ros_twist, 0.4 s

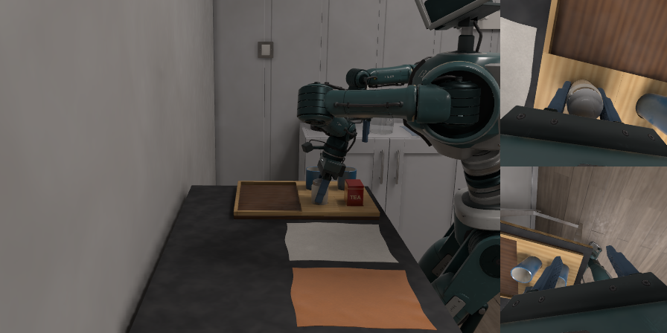R 333 -352 152, 1 -1 -100, -69 -72 0, 82. L 395 -36 45, 29 9 -95, 29 -96 0, 48. Base. Camera 119 1511 543, 29 -92 -25, -95 -30 0

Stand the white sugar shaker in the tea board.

right_twist: {linear: {x: 0.000, y: 0.000, z: 0.000}, angular: {x: 0.00, y: 0.00, z: 0.00}}
right_gripper: {position: 0.082}
left_twist: {linear: {x: 0.001, y: 0.010, z: -0.001}, angular: {x: 0.00, y: 0.00, z: 0.00}}
left_gripper: {position: 0.039}
cmd_vel: {linear: {x: 0.000, y: 0.000}, angular: {z: 0.000}}
